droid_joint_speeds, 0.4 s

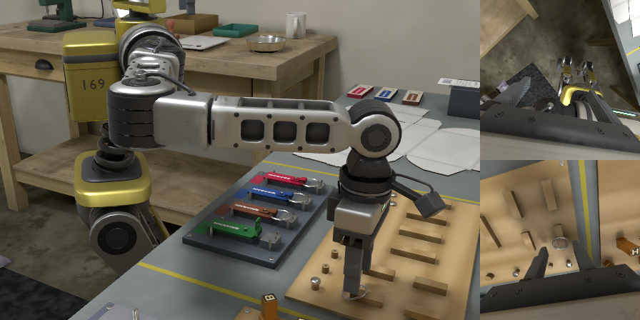R joints 81 105 -83 85 -88 88 -157, 259 -631 40, 0 0 -100, -67 -74 0, 48. L joints 13 130 44 127 -23 100 -124, 180 214 303, 0 0 -100, 0 -100 0, 110. Torso joints 421. Base. Camera -52 -1162 457, 24 89 -39, 96 -26 0

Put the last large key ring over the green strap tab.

[-0.04, 0.00, -0.07, 0.01, 0.02, -0.10, 0.00, 0.57, 0.00, 0.00, 0.00, 0.00, 0.00, 0.00, 0.00, 0.00, 0.000, 0.000, 0.000, 0.000]
